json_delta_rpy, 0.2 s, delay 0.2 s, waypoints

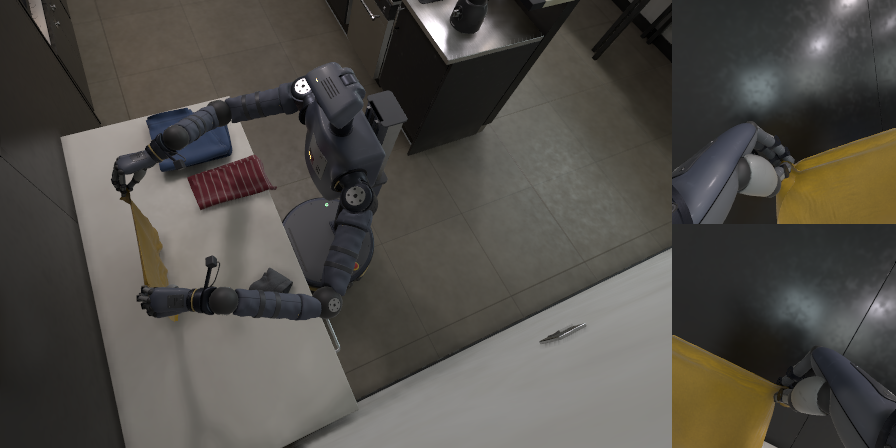R 722 -44 1155, 55 29 -79, 82 1 57, 0, tips 15 44 125, 22 51 126, 4 49 126, -12 47 122, -28 49 109. L 720 278 1152, 48 -55 -69, -82 -1 -57, 0, tips 15 -50 120, 22 -59 126, 5 -58 126, -13 -52 122, -28 -53 109. Base. Camera 482 687 2252, -26 -34 -90, -91 39 11

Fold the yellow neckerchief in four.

{"right": {"position": {"x": -22.3, "y": -1.4, "z": -30.0}, "rotation": {"roll": -0.3, "pitch": 3.6, "yaw": -0.3}, "thumb": {"thumb_x": 6.3, "thumb_y": 45.9, "thumb_z": -27.7}, "index": {"index_x": -4.6, "index_y": -27.0, "index_z": -14.4}, "middle": {"middle_x": 1.7, "middle_y": -14.1, "middle_z": -8.5}, "ring": {"ring_x": 0.0, "ring_y": -0.1, "ring_z": 0.0}, "little": {"little_x": 0.1, "little_y": 0.0, "little_z": 0.0}}, "left": {"position": {"x": -22.3, "y": -1.4, "z": -30.0}, "rotation": {"roll": -0.3, "pitch": -1.3, "yaw": -0.4}, "thumb": {"thumb_x": 5.3, "thumb_y": -28.0, "thumb_z": -18.2}, "index": {"index_x": -3.2, "index_y": 25.0, "index_z": -12.0}, "middle": {"middle_x": 0.3, "middle_y": 12.0, "middle_z": -6.0}, "ring": {"ring_x": 0.0, "ring_y": -1.1, "ring_z": 0.0}, "little": {"little_x": 0.0, "little_y": -0.4, "little_z": 0.0}}, "base": {"forward": -0.1, "left": 0.0, "turn_left": 0.0}}
